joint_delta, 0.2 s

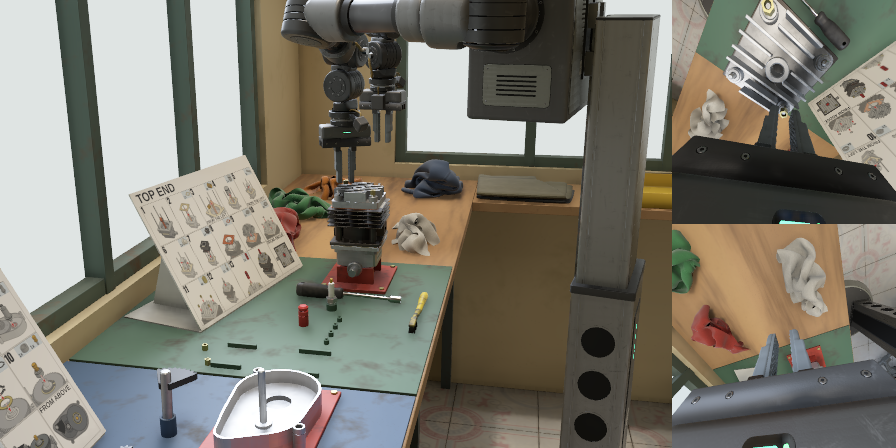R joints 102 41 -118 109 -69 3 62, 491 -310 1083, 0 0 -100, -100 -7 0, 18. L joints 91 -8 -109 83 -71 3 128, 473 -40 1037, 0 0 -100, 80 60 0, 16. Torso joints 916. Base. Camera -261 1545 1435, 41 -87 -28, -90 -43 -1

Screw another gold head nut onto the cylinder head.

L500500501500499500501500 B500500500
